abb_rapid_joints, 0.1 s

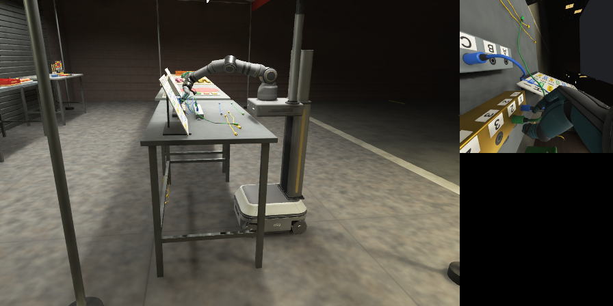R joints -3 70 -44 59 -81 -91 17, 630 -22 922, 55 27 -79, -23 96 16, 14, tips 13 21 105, 13 58 105, 5 37 62. Torso joints 576. Base. Camera 621 1943 1203, -15 -94 -31, -99 15 2
MoveAbsJ [-2.5,70.0,-43.8,58.6,-81.0,-90.7,16.9], vmax, fine, tool0;
g_MoveTo 13.7;
Set_thumb [12.9,21.0,104.5];
Set_index [12.9,57.9,105.1];
Set_middle [5.4,36.7,61.7];
Set_torso [575.7];
Set_base [0.0,0.0,0.0];

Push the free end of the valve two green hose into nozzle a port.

MoveAbsJ [-9.4,58.6,-47.6,71.7,-86.1,-93.6,22.8], vmax, fine, tool0;
g_MoveTo 13.9;
Set_thumb [12.7,21.0,104.5];
Set_index [12.9,57.6,105.3];
Set_middle [5.4,36.8,61.8];
Set_base [0.0,0.1,0.0];
